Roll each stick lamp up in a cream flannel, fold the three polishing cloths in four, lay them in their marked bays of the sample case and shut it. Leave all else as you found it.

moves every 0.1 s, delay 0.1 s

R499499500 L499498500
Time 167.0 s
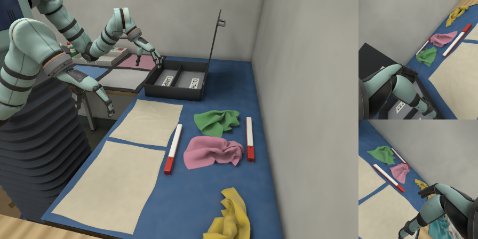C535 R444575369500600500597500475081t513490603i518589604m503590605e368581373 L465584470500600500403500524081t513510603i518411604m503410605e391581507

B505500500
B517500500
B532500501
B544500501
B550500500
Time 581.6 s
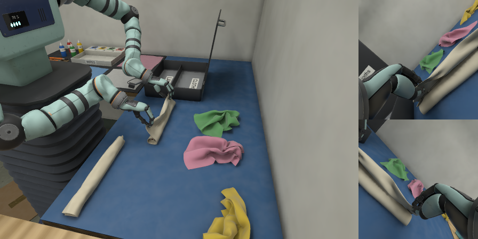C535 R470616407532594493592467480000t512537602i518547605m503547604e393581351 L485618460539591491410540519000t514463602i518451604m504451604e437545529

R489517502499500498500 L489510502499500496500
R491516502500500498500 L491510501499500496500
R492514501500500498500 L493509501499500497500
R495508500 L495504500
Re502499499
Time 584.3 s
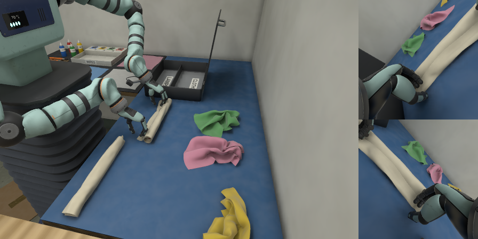C535 R459627410496600501598504479022t512522604i518556605m503556605e390582356 L474627463499600501402498521021t512477604i518444605m503443605e444539527

R496489501t500498500i500502500m500502500 L495490498t500503500i500498500m500496500
R497485501t500498500i500502500m500502500 L496485499i500497500m500498500
R499483501i500502500m500502500 L498483499t500503500i500497500
R504483502500500499500t500496500i500504500m500504500 L501484496t501504500i500496500m500499500
R510485502499500497500t500498500i500502500m500502500 L506485493500500498500
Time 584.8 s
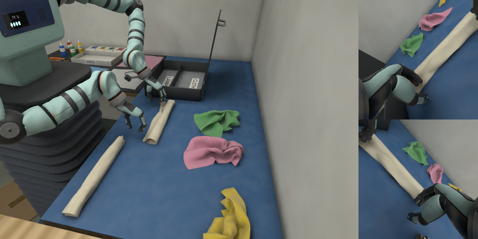C535 R458622412492600502597508479027t512520605i518559605m503559605e389583359 L472622462494600502402494521029t512481604i518440605m503438606e445536528

R517486502499500495500t500495500i500505500m500505500e515494503 L510486490499500496500t500505500i500496500m500497500
R521486503499500494500t500498500i500501500m500502500e518493502 L513486489499500495500t500503500i500498500m500498500
R520488503499500494500t501494500i500506500m500506500e516493503 L513488490499500495500t500505500i500495500m500495500
R516490502499500495500i500504500e513494503 L510490491499500496500t500504500
R508494500e508496501
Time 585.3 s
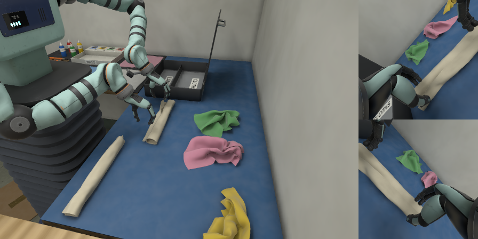C535 R468615413500600500598500479036t512515605i518564606m503564605e396580361 L478615457501600500402501521038t513486604i518436605m503435606e447534527

R502497500t500498500 L500497498500500499500
R499498499500500499500
hold
L498499501t500502500i500498500m500498500
R498499498 L496502508500501500500t500503500
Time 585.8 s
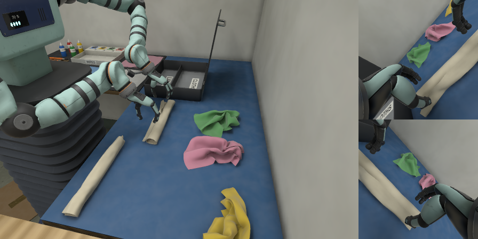C535 R470614414503600499598497479044t513511605i518567606m503568605e398579361 L479614456503600500402503521044t512489604i518433605m503432606e447534526

R498499496 L493505517500502501500t500502500e494492510
R497498494 L491507524t500504500i500496500m500497500
R497498493 L490508526500501501500t500502500i500498500m500498500
R497498492500501500500 L491509523500502501500t500505500i500495500m500495500
R497498493 L493511517
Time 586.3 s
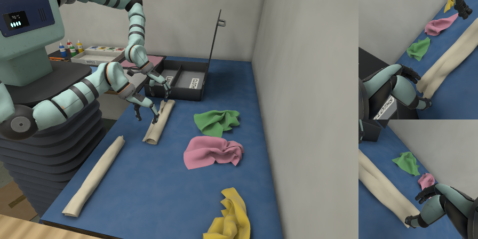C535 R469614411503600499598497479044t513511605i518567606m503568605e397580359 L476617466501600500403501523051t512492604i518429605m503429606e443531532

R498499493 L497514509
R498499493 L499515503
R498499493 L499514501
R497499494 L499511499
R497499495 L498506496
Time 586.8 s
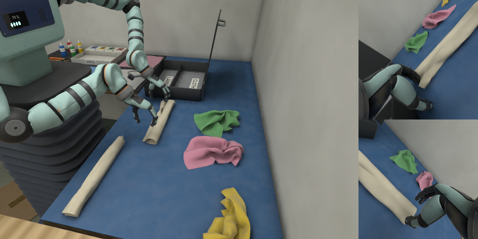C535 R469614408503600499598497478044t513511605i518567606m503568605e395580357 L475625471501600500403501524058t512496604i518426605m503425606e440534533

R498499494 L497501494
R498498493 L495499489e505503494
R499498494 L494499485
R499499494 L494499484
R499499493 L494499483
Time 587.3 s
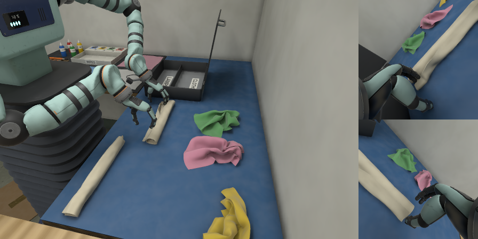C535 R468613405503600499598497478044t513511605i518567606m503568605e394580355 L473628467501600500403501524058t512496604i518426605m503425606e441537530

R499498494 L493498484
R499498494 L492498485
R498499493 L492498485
R498499493 L492499484
R498499494 L491499484
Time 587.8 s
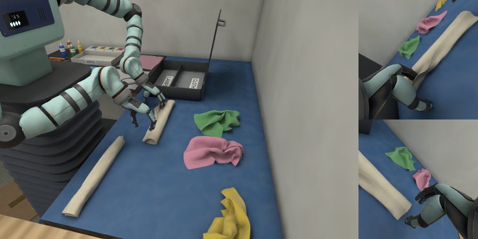C535 R468614402503600499598497478044t513511605i518567606m503568605e393580352 L470628458501600500403501524058t512496604i518426605m503425606e442543526

R498499494e501499494 L491498485e504507491
R498498495 L490498485
R499498495 L490499486
R499499495 L489499487
R499499495 L489498488
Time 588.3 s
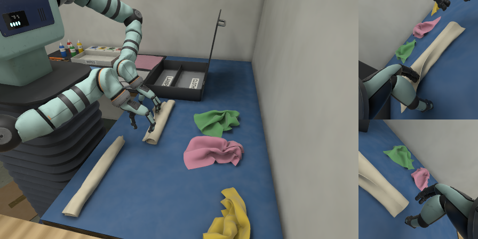C535 R468613399503600499598497478044t513511605i518567606m503568605e393580349 L465628450501600500403501524058t512496604i518426605m503425606e443548522

R499499496 L490498489
R499499497 L492498491
R499498498 L495499495
hold
hold
